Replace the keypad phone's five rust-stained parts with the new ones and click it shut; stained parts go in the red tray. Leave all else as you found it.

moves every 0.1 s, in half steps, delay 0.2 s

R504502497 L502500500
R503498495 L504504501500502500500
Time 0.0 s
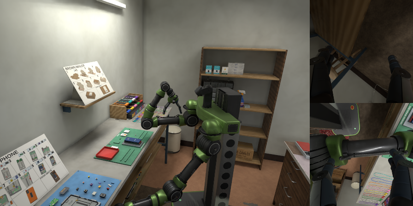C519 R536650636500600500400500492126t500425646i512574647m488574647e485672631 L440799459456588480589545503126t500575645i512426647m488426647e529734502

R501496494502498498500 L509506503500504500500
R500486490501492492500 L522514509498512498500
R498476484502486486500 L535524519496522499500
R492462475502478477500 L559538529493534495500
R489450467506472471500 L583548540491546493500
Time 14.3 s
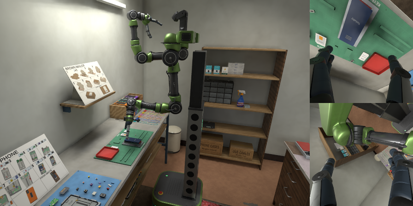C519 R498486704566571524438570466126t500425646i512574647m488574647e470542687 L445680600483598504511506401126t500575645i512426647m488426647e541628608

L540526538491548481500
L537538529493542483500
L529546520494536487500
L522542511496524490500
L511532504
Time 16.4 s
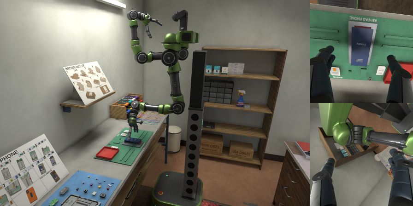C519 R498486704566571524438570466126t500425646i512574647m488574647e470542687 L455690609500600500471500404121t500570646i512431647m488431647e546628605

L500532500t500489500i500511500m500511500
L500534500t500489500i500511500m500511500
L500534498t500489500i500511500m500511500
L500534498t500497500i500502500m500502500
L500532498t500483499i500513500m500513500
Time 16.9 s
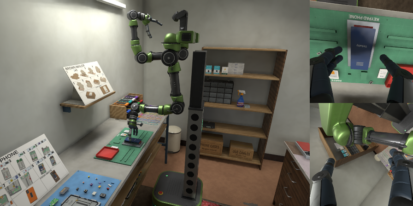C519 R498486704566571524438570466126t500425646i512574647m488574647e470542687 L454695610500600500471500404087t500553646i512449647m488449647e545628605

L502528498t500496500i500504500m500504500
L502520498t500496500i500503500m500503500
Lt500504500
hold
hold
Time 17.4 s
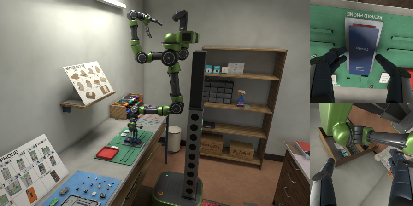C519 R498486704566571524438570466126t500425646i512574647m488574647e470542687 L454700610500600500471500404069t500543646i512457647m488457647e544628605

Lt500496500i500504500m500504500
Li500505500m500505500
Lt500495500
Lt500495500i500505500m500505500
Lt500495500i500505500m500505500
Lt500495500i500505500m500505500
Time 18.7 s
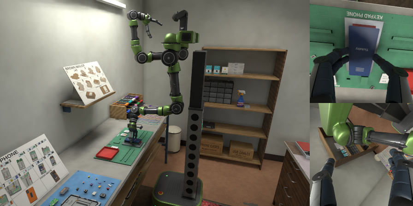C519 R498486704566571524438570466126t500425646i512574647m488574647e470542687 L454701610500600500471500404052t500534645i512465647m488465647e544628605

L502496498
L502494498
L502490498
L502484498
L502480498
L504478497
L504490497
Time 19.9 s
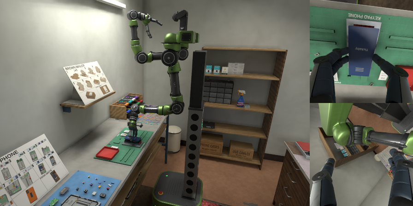C519 R498486704566571524438570466126t500425646i512574647m488574647e470543687 L454697610500600500471500404050t500533644i512465647m488465647e544628605

L507496507500508500500
L513490518500518500500
L525484545500536500500
L537480569500556500500
L549482593502574500500
L558484610502588500500
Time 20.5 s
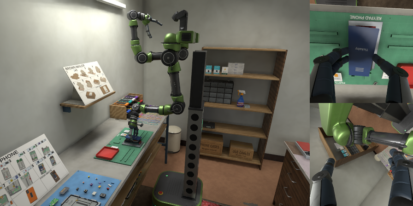C519 R498486704566571524438570466126t500425646i512574647m488574647e470543687 L455696612500600500466500406050t500533644i512465647m488465647e546627603

L562492622502596498500
L564502624502598498500
L561522618502594498500
L555540607502586500500
L544556584502566500500
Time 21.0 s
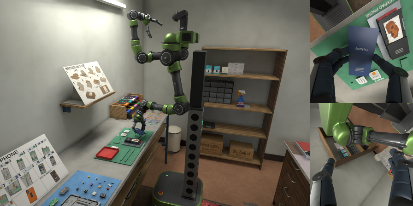C519 R498486704566571524438570466126t500425646i512574647m488574647e470543687 L465693632500600499422500437050t500533644i512465647m488465647e550625592

L532564560502546500500
L519562533502528500500
L510554515
L507538503
L504524499t500470490i500526493m500526493
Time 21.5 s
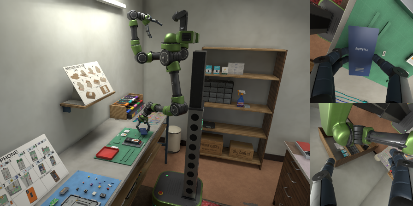C519 R498486705566571524438570466126t500425646i512574647m488574647e470542687 L474701651500600498402500482050t500533644i512465647m488465647e545625587

Lt500489498i500509499m500509499
Lt500501500i500499500m500499500
L502504498t500502500i500498500m500498500
Lt500503500i500497500m500497500
Lt500503500i500497500m500497500
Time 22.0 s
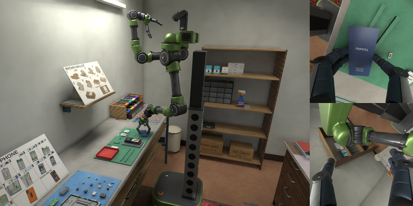C519 R498486704566571524438570466126t500425646i512574647m488574647e470542687 L474707652500600499401500486052t500534645i512465647m488465647e544626588

Lt500507500i500494500m500494500
Li500496500m500496500
Lt500504501
hold
hold
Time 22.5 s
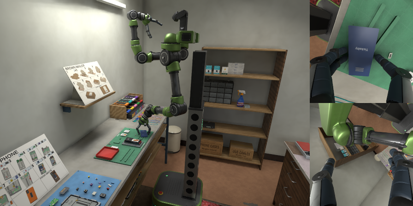C519 R498486704566571524438570466126t500425646i512574647m488574647e470542687 L474708652500600499401500486067t500543645i512458647m488458647e544626588

hold
L502492498
L502480498
L501464494500496500500
L498452486500490500500t500496500i500504500m500504500
L493446469500478500500t500488500i500512500m500512500
L486444450500464500500t500488500
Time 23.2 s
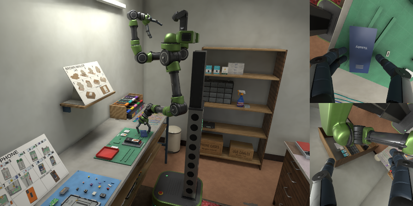C519 R498486704566571524438570466126t500425646i512574647m488574647e470542687 L474705652500600499401500486068t500543646i512458647m488458647e545625587

L481454430500450500500t500488500i500512500m500512500
L475466417500440500500t500488500i500513500m500513500
L472482409500434500500t500495499i500504499m500504499
L471494403500430500500t500483494i500514496m500514496
L470500401500428502500t500497499i500503499m500503499
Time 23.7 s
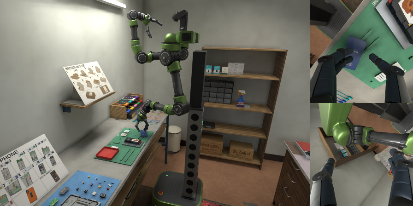C519 R498486704566571524438570466126t500425646i512574647m488574647e470543687 L471694640501600500410501457033t500525646i512475647m488475647e550624587

L470502401498428502500t500485495i500512497m500512497
L471502403498428502500t500504503i500499502m500499502
L471502405498430500500t500495499i500505499m500505499
L474502413498436500500t500508503i500496502m500496502
L478504425498446500500
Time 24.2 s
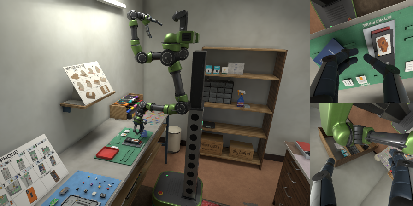C519 R498486704566571524438570466126t500425646i512574647m488574647e470543687 L465694623500600501437501422012t500514642i512484645m488484645e554625595

L483506444498460500500t500506502
L490506463498476500500
L497506478500486500500i500499500m500499500
L498506490
L501504494500498500500
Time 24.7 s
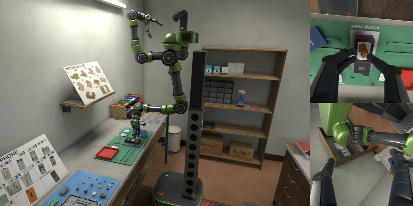C519 R498486704566571524438570466126t500425646i512574647m488574647e470542687 L460694609500600500469500405023t500521645i512481646m488481646e551626603

hold
L502502498
hold
hold
hold
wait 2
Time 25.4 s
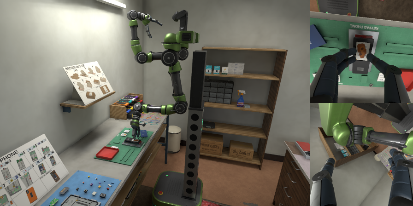C519 R498486704566571524438570466126t500425646i512574647m488574647e470542687 L460694609500600500471500404024t500521645i512480646m488480646e550626603

hold
L501506496
L501510496
L501514496
L499518496
L501520496
L501520496
L501516496
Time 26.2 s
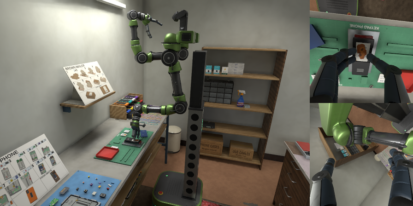C519 R498486704566571524438570466126t500425646i512574647m488574647e470542687 L460696609500600500471500404024t500521645i512480646m488480646e550627603

hold
hold
L502504498
Lt500496500i500504500m500504500
Lt500495500i500505500m500505500
Lt500495500
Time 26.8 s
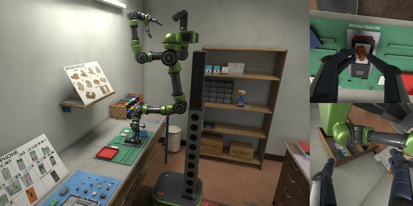C519 R498486704566571524438570466126t500425646i512574647m488574647e470542687 L460699608500600500471500404024t500521645i512480646m488480646e550627603

Lt500499500i500501500m500502500
Lt500491497i500506498m500506498
Lt500483492i500513495m500513495
Lt500476488i500518492m500518492
L501502496
L501500496
L501496496
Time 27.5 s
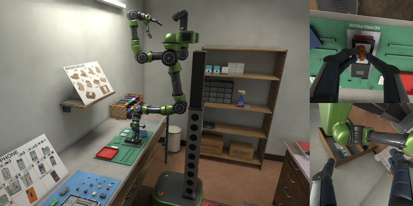C519 R498486704566571524438570466126t500425646i512574647m488574647e470543687 L460698609500600500471500404019t500519645i512483647m488483647e550627603

L502494498
L502492498
L502490498
L504488497
L503490495
L501492496
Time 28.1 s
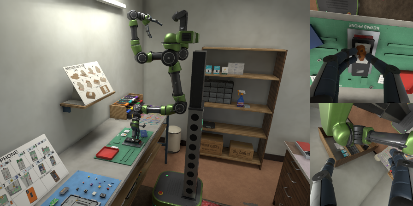C519 R498486704566571524438570466126t500425646i512574647m488574647e470542687 L460697609500600500471500404019t500518645i512482647m488482647e550627603

L501496496
L502498498
hold
hold
hold
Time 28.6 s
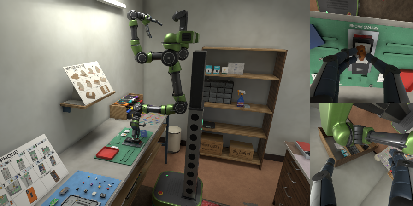C519 R498486704566571524438570466126t500425646i512574647m488574647e470542687 L460695608500600500471500404019t500518645i512482647m488482647e550626603

L494498489
L482496478
L463490457
L444490438
L422490417
L408494403
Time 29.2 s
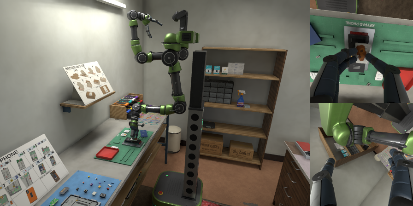C519 R498486704566571524438570466126t500425646i512574647m488574647e470542687 L458694606500600500471500404019t500518645i512482647m488482647e549627605

L398496395
L396498391500500500500
L396500391
L398502391
L403514396
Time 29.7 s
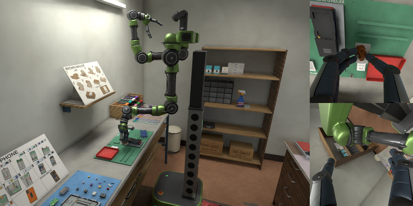C519 R498486705566571524438570466126t500425646i512574647m488574647e470542687 L437693586501600501471501404019t500518645i512482647m488482647e532629609

L412528407
L432544426
L451552445
L473552468
L489546483
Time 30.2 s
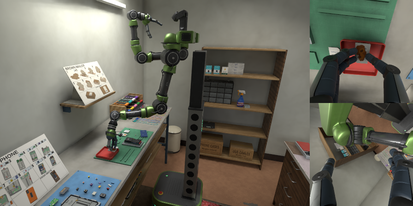C519 R498486704566571524438570466126t500425646i512574647m488574647e470542687 L420697569501600501471501404019t500518645i512482647m488482647e510628604

L499534492
L501524496t500477489
Lt500483493i500514495m500514495
L502506498t500494498i500505498m500505498
Lt500502500i500498499m500498499
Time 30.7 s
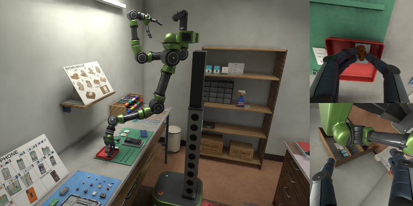C519 R498486705566571524438570466126t500425646i512574647m488574647e470542687 L417705565501600501471501404019t500518645i512482647m488482647e504626602

Lt500503500i500497499
Lt500504500i500497500m500497500
Lt500502500
hold
hold
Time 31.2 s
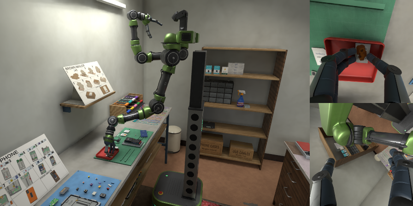C519 R498486704566571524438570466126t500425646i512574647m488574647e470542687 L417705565501600500471500404024t500521645i512480646m488480646e504626602

hold
L502492498
L504484499
L509470505
L517462516t500505500i500495500m500495500
L532456537t500513500i500487500m500487500
L548458561t500521500i500480500m500480500
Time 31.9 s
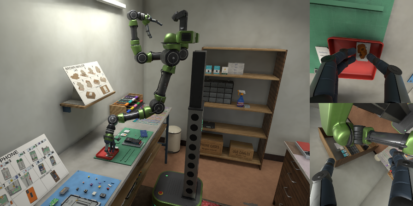C519 R498486704566571524438570466126t500425646i512574647m488574647e470542687 L417702565500600500471500404025t500522645i512479647m488479647e505626602

L568470586i500483500m500483500
L581482603
L588492612
L591498615
L593500615
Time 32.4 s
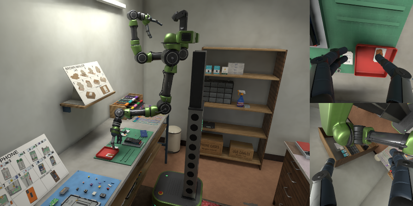C519 R498486704566571524438570466126t500425646i512574647m488574647e470543687 L427695578500600500471500404065t500542645i512460647m488460647e518629607

L591502613
L583504602500500500500
L571506588
L552508563
L535508539
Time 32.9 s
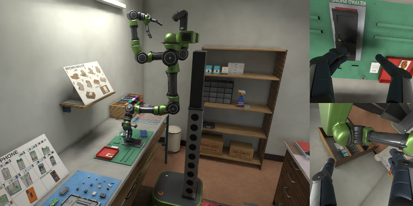C519 R498486704566571524438570466126t500425646i512574647m488574647e470543687 L446695604500600499471499404068t500543645i512458647m488458647e537629608

L517506520
L507506507
hold
hold
hold
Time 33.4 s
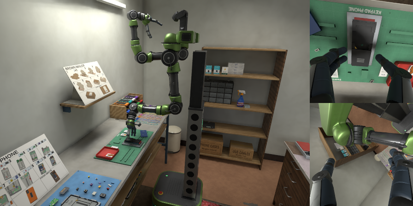C519 R498486704566571524438570466126t500425646i512574647m488574647e470543687 L451696611500600499471499404068t500543645i512458647m488458647e541628605

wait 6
L502506498
L502510498
L502518498
L502522498
L502526498
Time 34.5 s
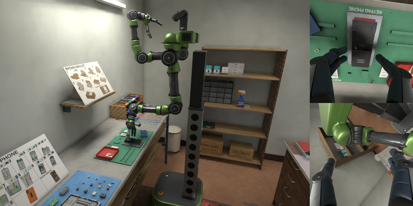C519 R498486704566571524438570466126t500425646i512574647m488574647e470542687 L451697611500600500471500404068t500543645i512458647m488458647e541628605

L502526498
L501520496
L501514496
hold
hold
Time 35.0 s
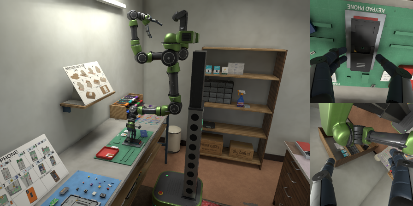C519 R498486704566571524438570466126t500425646i512574647m488574647e470542687 L451701611500600500471500404068t500543645i512458647m488458647e540628606

hold
Lt500495500i500505500m500505500
hold
L502502498t500495500i500505500m500505500
Lt500495500i500505500m500505500
Lt500495500i500505500m500505500
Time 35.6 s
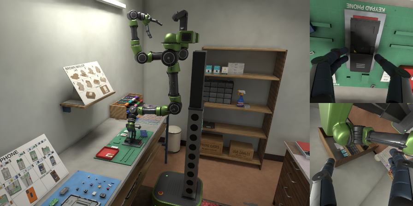C519 R498486704566571524438570466126t500425646i512574647m488574647e470542687 L451701611500600500471500404060t500539645i512462647m488462647e540628606

Lt500495500i500505500m500505500
Lt500501500i500505500m500505500
Lt500501500i500501500m500501500
Lt500485497i500511498m500511498
Lt500469490i500522494m500522494
Lt500459482i500531489m500531489
Lt500461483
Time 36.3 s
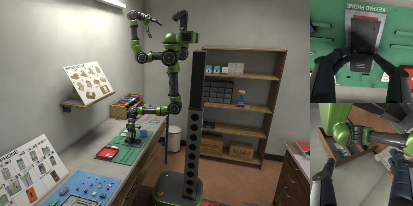C519 R498486705566571524438570466126t500425646i512574647m488574647e470542687 L451701611500600500471500404050t500535645i512468647m488468647e540628606

Lt500461483i500532489m500532489
hold
L502498498
L502494498
L502490498
L502486498
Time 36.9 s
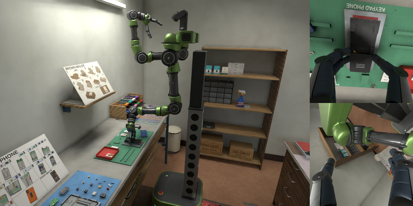C519 R498486704566571524438570466126t500425646i512574647m488574647e470542687 L451702611500600500471500404047t500532644i512468646m488468646e540629606

L502482498
L504486497
L502490498
L502494498
hold
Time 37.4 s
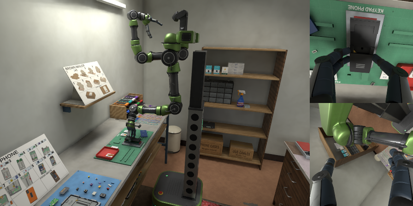C519 R498486705566571524438570466126t500425646i512574647m488574647e470542687 L451698611500600500471500404047t500532644i512468646m488468646e541628606

hold
hold
hold
L507498505500508500500
L513494518500516500500
L527490544502534500500
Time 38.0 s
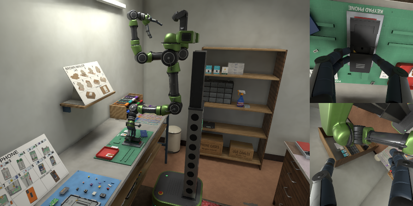C519 R498486704566571524438570466126t500425646i512574647m488574647e470542687 L451698611500600500471500404047t500532644i512468646m488468646e541628605

L541490568502552500500
L553490595502572500500
L564494611502584500500
L570496623502592498500
L571502627502594498500
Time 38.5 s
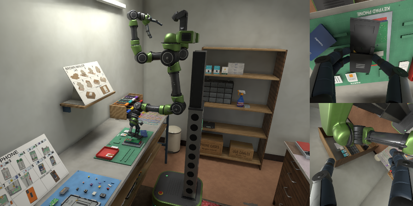C519 R498486704566571524438570466126t500425646i512574647m488574647e470542687 L456696621500600500448500415047t500532644i512468646m488468646e546627601

L570510623502592498500
L565520615502586498500
L553532593502570498500
L541542570502554500500
L527544542502532500500
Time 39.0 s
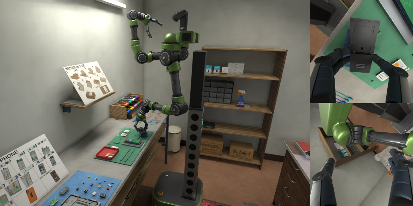C519 R498486704566571524438570466126t500425646i512574647m488574647e470543687 L469696646501600499408500462047t500532644i512468646m488468646e546626590

L515542520502518500500
L507532507
L502522500502502500500t500470490i500525493m500525493
Lt500489498i500509499m500509499
L502506498t500501500i500499500m500499500
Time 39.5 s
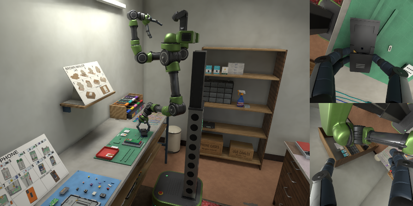C519 R498486704566571524438570466126t500425646i512574647m488574647e470542687 L474704655501600499401501486047t500532644i512468646m488468646e542626589

Lt500502500i500498500m500498500
Lt500503500i500497500m500497500
Lt500503500i500497500m500497500
Lt500506501i500494500m500494500
Lt500505501i500495500m500495500
Li500497500m500497500
hold
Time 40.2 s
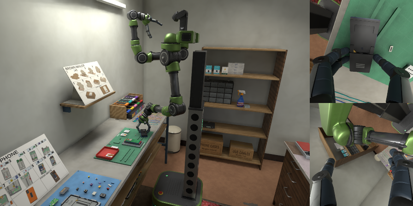C519 R498486704566571524438570466126t500425646i512574647m488574647e470542687 L474705656501600499401501486058t500538645i512463647m488463647e542626589

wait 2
L502494498
L502484498
L499470492500496500500
L494460487500490500500t500496500i500504500m500504500
L481454473500478500500t500488500i500512500m500512500
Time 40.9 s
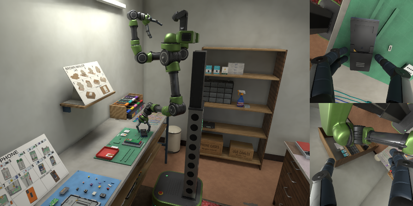C519 R498486704566571524438570466126t500425646i512574647m488574647e470542687 L474704656501600499401501486063t500541645i512460647m488460647e542626589

L471454458500466500500t500488500i500512500m500512500
L458466442500454500500t500488500i500512500m500512500
L451478431500444500500t500488500i500513500m500513500
L445490424500438502500t500488500i500513500m500513500
L443496420500434502500t500496500i500502500m500502500
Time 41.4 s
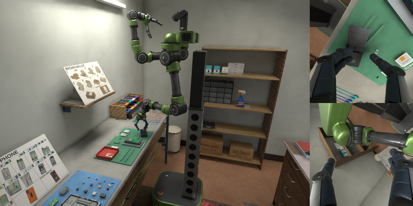C519 R498486704566571524438570466126t500425646i512574647m488574647e470542687 L470696650501600500405501470040t500529646i512472647m488472647e545626590

L441500420498434502500t500489496i500509497m500509497
L441500418498434502500t500496500i500505500m500505500
L441502418498434500500t500491497i500508498m500508498
L443502418498434500500t500480490i500517493m500517493
L443502420498436500500t500498499i500503499m500503499
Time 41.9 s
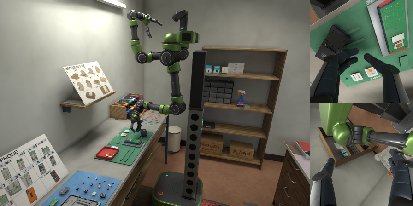C519 R498486704566571524438570466126t500425646i512574647m488574647e470542687 L457694633501600501430501428012t500514644i512486646m488486646e544627598

L443502422498436502500t500492497i500508497m500508497
L448502429498442502500t500511506i500492504m500492504
L456502438498450502500
L468504454498464500500m500493503
L481506469498476500500
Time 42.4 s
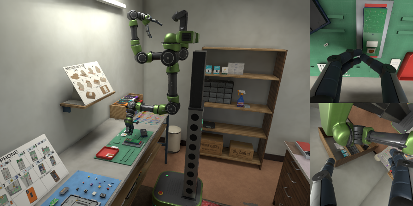C519 R498486704566571524438570466126t500425646i512574647m488574647e470542687 L446694620500600501464501407000t500506641i512494644m488494644e536629606

L491506483
hold
hold
hold
hold
